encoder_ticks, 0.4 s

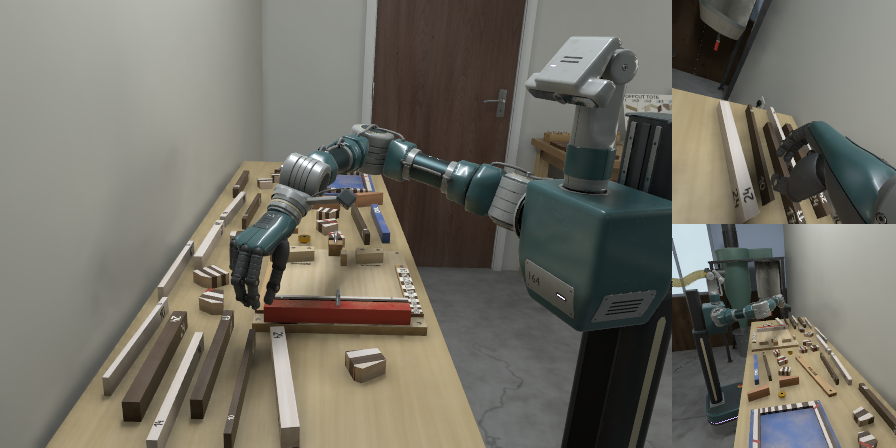R joints 107 47 -100 103 88 -41 23, 596 -38 925, 13 20 -97, 75 62 23, 24, tips 15 28 124, 24 67 125, 6 67 125, -10 40 66, -21 39 59. Torso joints 520. Base. Camera 707 759 1316, -26 -91 -32, -96 27 3
3263,2583,911,3217,3048,1583,2304,24,15,28,124,24,67,125,6,67,125,-10,40,66,-21,39,59,520,0,0,2048

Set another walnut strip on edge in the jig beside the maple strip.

3292,2530,887,3222,2933,1519,2513,24,15,28,124,24,66,125,6,67,125,-10,40,66,-21,39,60,520,0,0,2048
